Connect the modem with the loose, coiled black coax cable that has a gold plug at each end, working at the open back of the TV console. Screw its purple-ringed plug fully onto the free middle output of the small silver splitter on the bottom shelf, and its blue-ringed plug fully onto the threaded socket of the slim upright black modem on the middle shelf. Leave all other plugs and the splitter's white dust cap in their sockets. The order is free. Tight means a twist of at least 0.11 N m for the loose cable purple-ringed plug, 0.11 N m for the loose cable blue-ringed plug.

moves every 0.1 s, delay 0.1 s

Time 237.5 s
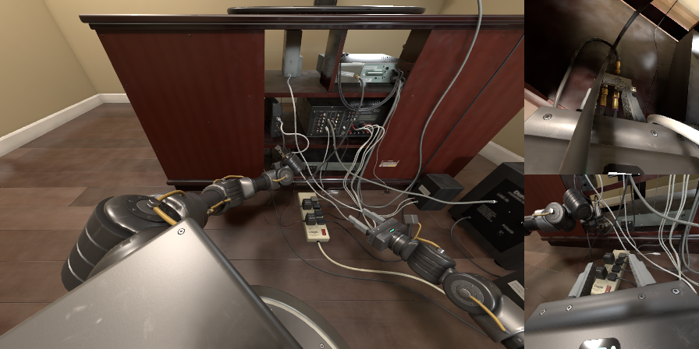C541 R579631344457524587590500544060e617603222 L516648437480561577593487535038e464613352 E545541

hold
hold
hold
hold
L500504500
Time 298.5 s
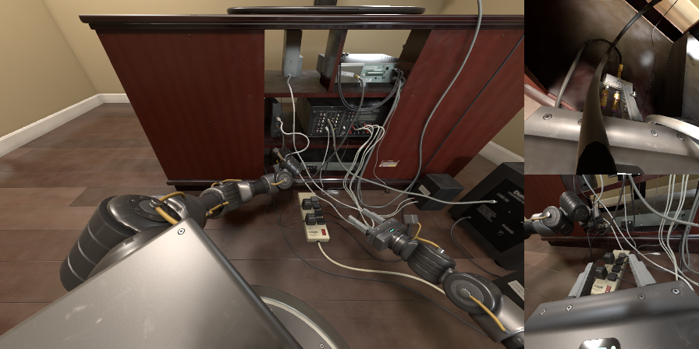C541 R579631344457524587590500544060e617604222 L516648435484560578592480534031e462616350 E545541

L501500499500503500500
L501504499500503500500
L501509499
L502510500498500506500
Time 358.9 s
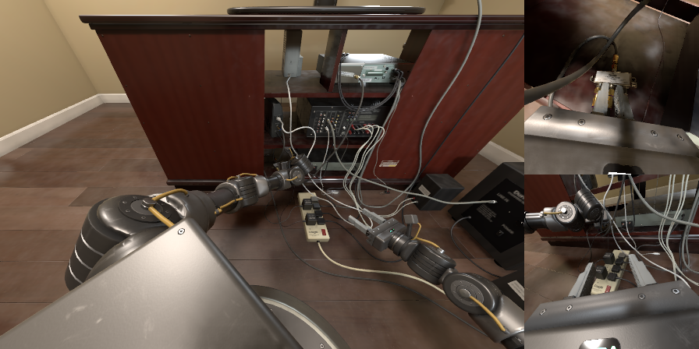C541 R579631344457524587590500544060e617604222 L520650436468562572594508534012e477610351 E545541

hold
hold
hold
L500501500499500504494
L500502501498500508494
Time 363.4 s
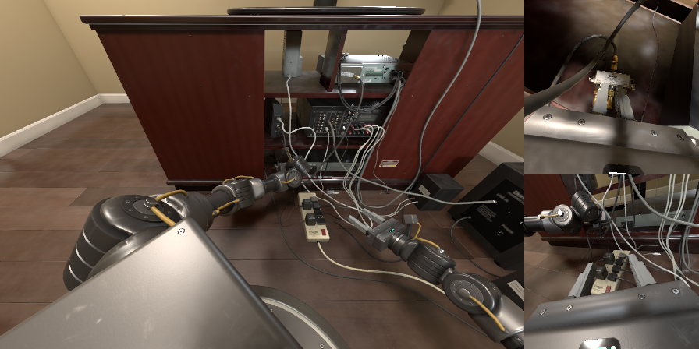C541 R579631344457524587590500544060e617604222 L520651436476561575596502529014e472612350 E545541

hold
hold
L500502499498499505500
L500501499496499510500
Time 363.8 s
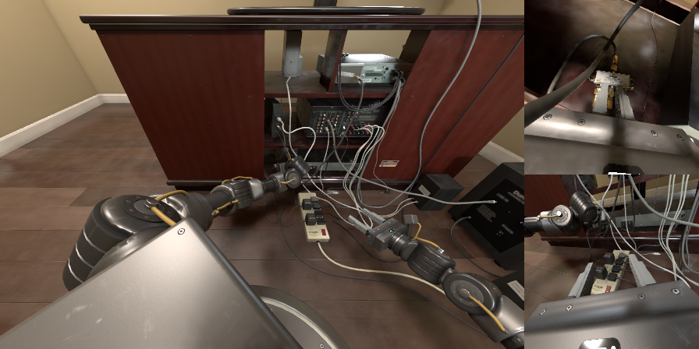C541 R579631344457524587590500544060e617604222 L520651436476561576596501529014e472613350 E545541

L501499498495500513500
L501498499496500513500
L501499499497500509500
hold
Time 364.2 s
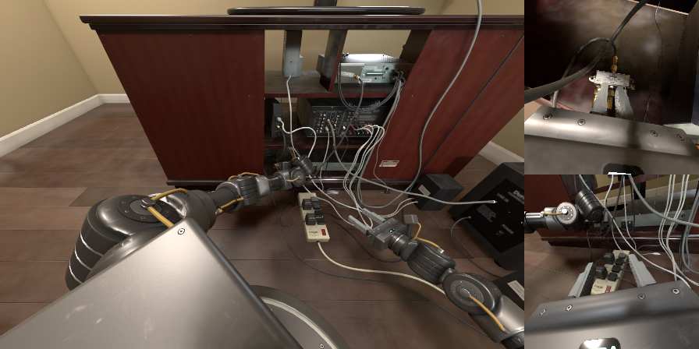C541 R579631344457524587590500544060e617604222 L520650436466560572594518529014e478609351 E545541

hold
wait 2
L500501500501500497500
L500500500502500494500
L500501500502500492500e486506501
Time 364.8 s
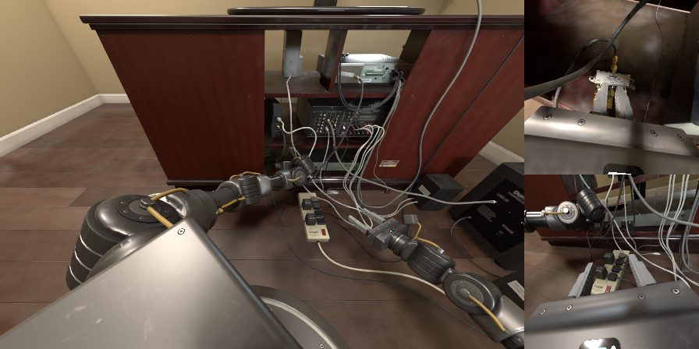C541 R579631344457524587590500544060e617604222 L520650436465560572594518530014e479608351 E545541

L500500500502500494500
L499500500500500500500
L501499500499501505500
L502497499497500508500
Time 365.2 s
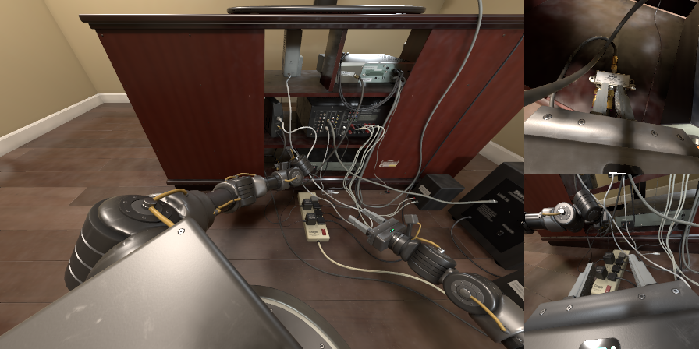C541 R579631344457524587590500544060e617603222 L520650436470561573595510530014e475610352 E545541

L501497499497500509500
hold
L500499500500500503500
hold
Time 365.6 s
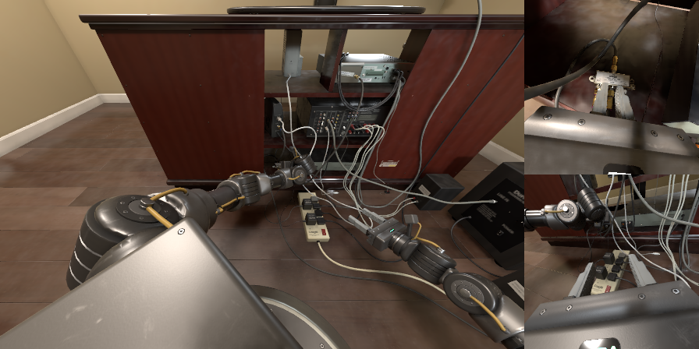C541 R579631344457524587590500544060e617603222 L521649436464560571593521529014e479607352 E545541

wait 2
L500500500500500500486
hold
L500499499
hold
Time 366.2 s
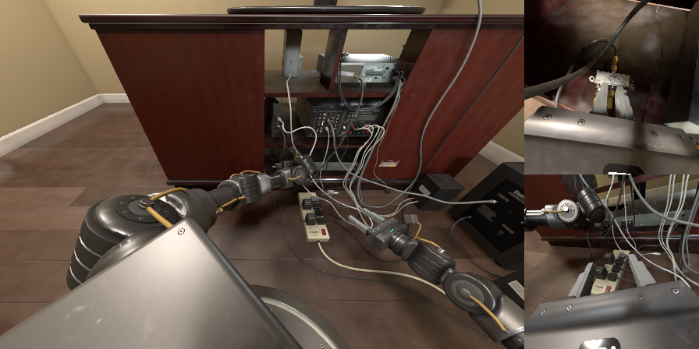C541 R579631344457524587590500544060e617603222 L521649436464560571593522529014e479607352 E545541

L500499500
L499501501502500496500
L499502501503500491500
L499503500503500492510
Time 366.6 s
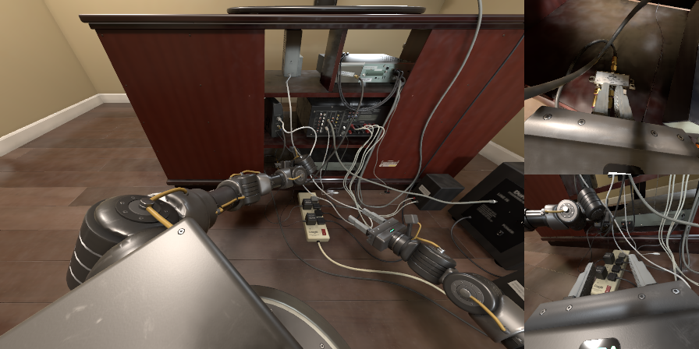C541 R579631344457524587590500544060e617603222 L521649435465560572594520529011e478608352 E545541

hold
L500500500
hold
L500500500499500503494
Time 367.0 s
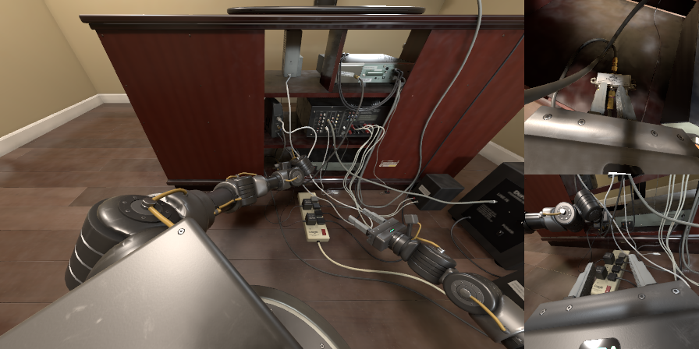C541 R579631344457524587590500544060e617603222 L521650436469561573595513530019e476609352 E545541

L500499500498500505500
L501498499498500506500
L500498499498500506500
hold
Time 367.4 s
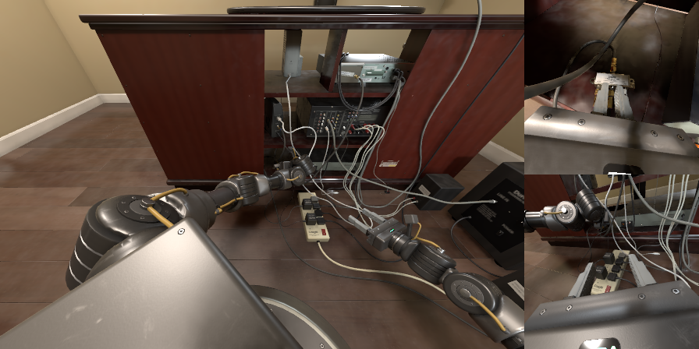C541 R579631344457524587590500544060e617603222 L521650436466561572594517529013e478608352 E545541

L500499500
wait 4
L501501500
hold
hold
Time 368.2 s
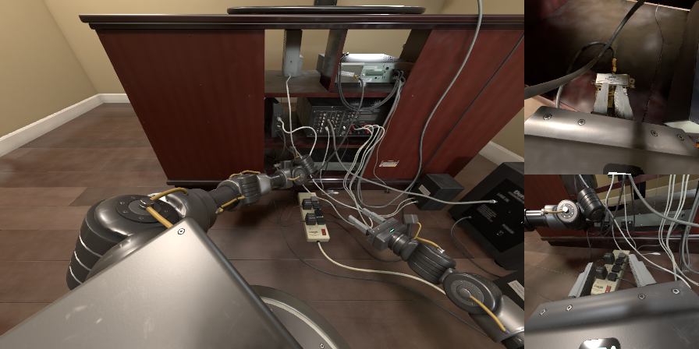C541 R579631344457524587590500544060e617603222 L521649435464560571593522529013e479607352 E545541

hold
L498498498500500501510
L496497497500500500523
L493496497501500498500
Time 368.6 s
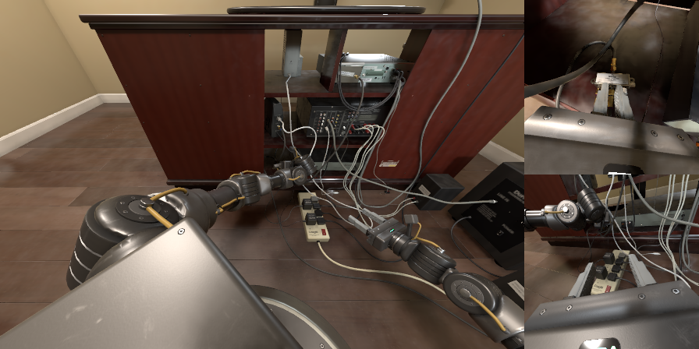C541 R579631344457524587590500544060e617603222 L521649435464560571593522529018e479607352 E545541

L493496497502500494500
L494495496503500489500
L498494496504500485500
L500494495505499484500
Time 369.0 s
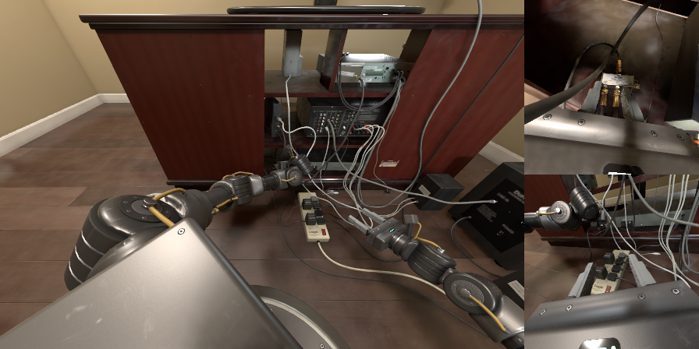C541 R579631344457524587590500544060e617603222 L518648434470561573595512529036e472609353 E545541

L500493495505499486500
L500495496503500491500
hold
hold
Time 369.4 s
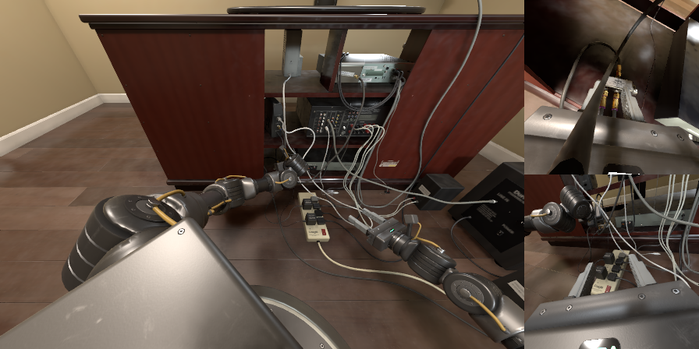C541 R579631344457524587590500544060e617603222 L518646432480562576595495530036e465613352 E545541

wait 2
L498498501
L494496502
L490494502
L487494501
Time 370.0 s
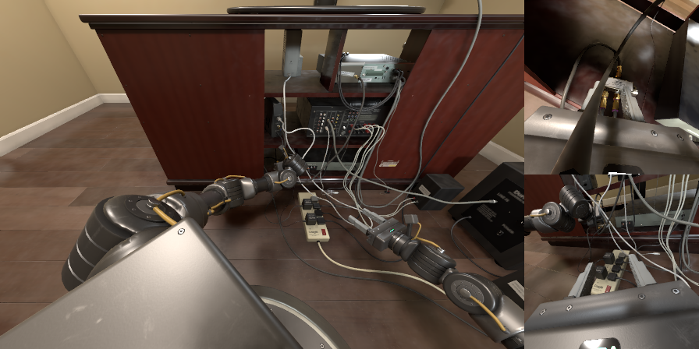C541 R579631344457524587590500544060e617603222 L517645432480562576595495530036e464613352 E545541

L485495500
L483497500
L484498499
L484498499
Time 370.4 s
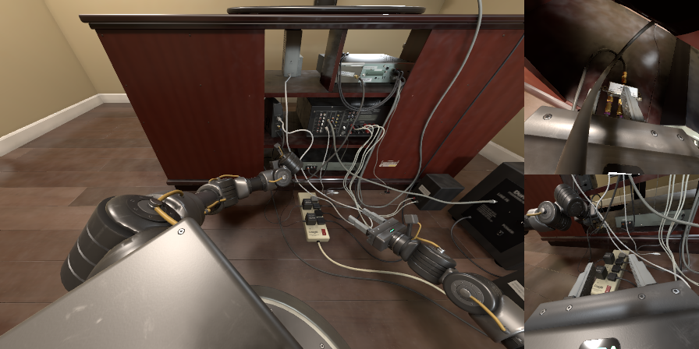C541 R579631344457524587590500544060e617603222 L512643432480562576595495530036e458613352 E545541

L487498499
L490500499
L494499499
hold
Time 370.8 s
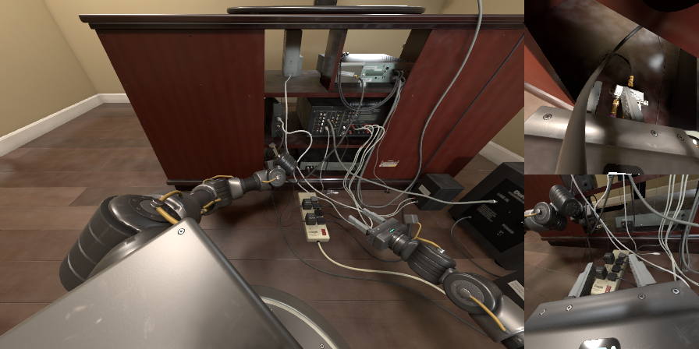C541 R579631344457524587590500544060e617603222 L507643432480562576595495530036e453614352 E545541

hold
hold
hold
hold
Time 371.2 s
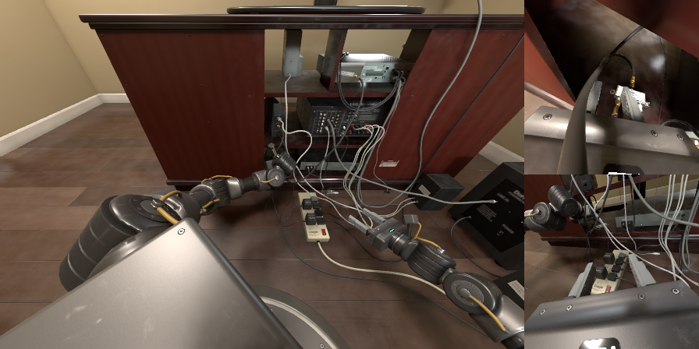C541 R579631344457524587590500544060e617603222 L506643432480562576595495530036e452614352 E545541

L500500500
hold
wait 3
L503500498499504504494
L506501496498507509486
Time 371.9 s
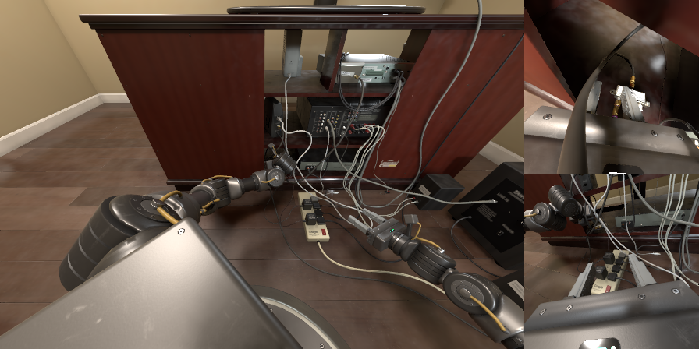C541 R579631344457524587590500544060e617603222 L506643432480562576595495530036e452614352 E545541

L506501496497510513500
L505502496496512514491
L503502497496513515500
L501502497495514517500
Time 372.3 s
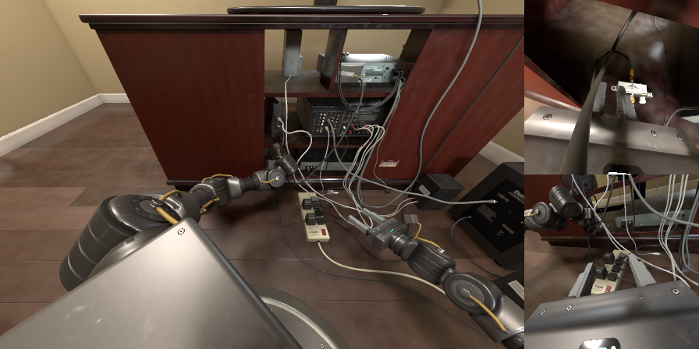C541 R579631344457524587590500544060e617603222 L508644430480561576598513516020e452613353 E545541

L500500498493520524500
L500500499491526532500
L500500500490530538500
L500500500490531538500
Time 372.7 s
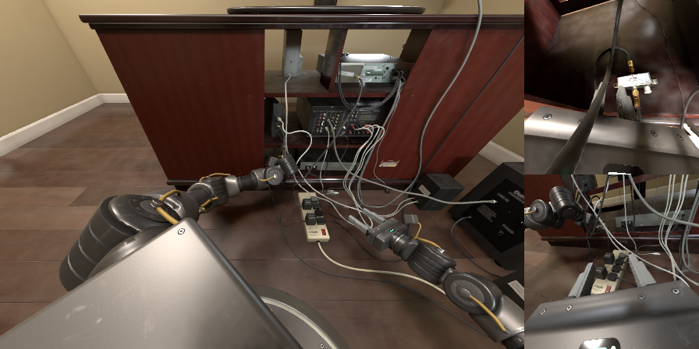C541 R579631344457524587590500544060e617603222 L508644430479561576587547486020e450612353 E545541

L500499500491528534500
L500500500492523527500
L500500500495514516500
L500500500498506507500
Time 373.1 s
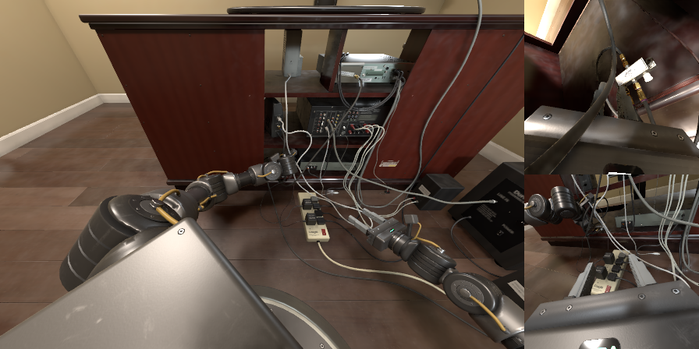C541 R579631344457524587590500544060e617603222 L508644430480562576550573454020e449611355 E545541

hold
hold
hold
hold
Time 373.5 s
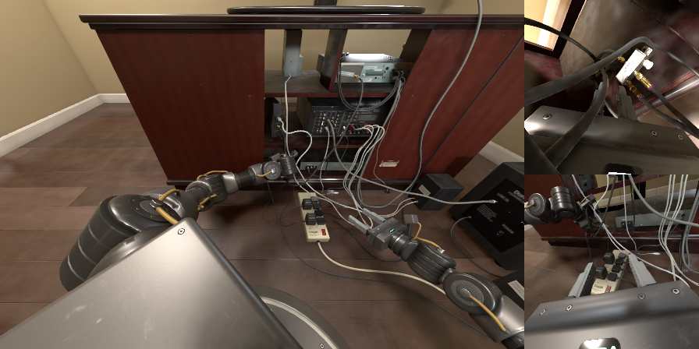C541 R579631344457524587590500544060e617603222 L508644430480562576546575452020e449611355 E545541

hold
hold
hold
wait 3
L500500496
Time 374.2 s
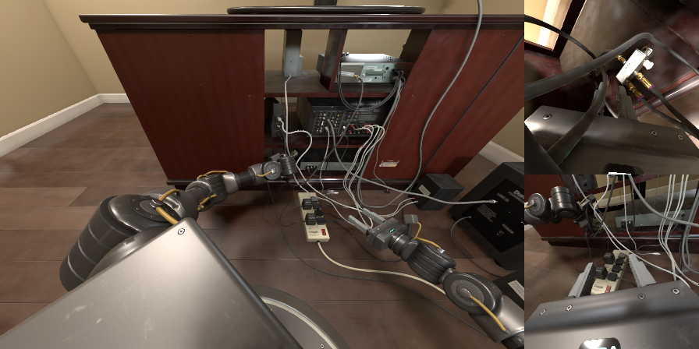C541 R579631344457524587590500544060e617603222 L508644430480562576546575452020e449611355 E545541

L500499492
L499499488
L499499486
L499500484
